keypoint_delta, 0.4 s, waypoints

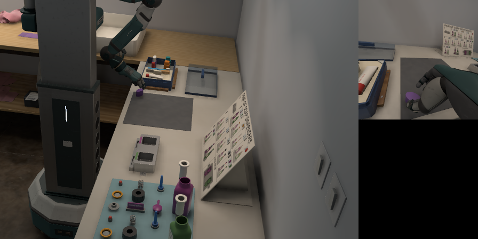R -115 969 1946, 30 87 40, 79 1 -61, 23, tips 16 20 125, 15 73 125, 7 43 74. Base. Camera 1026, 5 51 86, 100 -10 0

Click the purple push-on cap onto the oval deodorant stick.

R501514501504500496497500501t500500500i501501500m500500500 B500500500
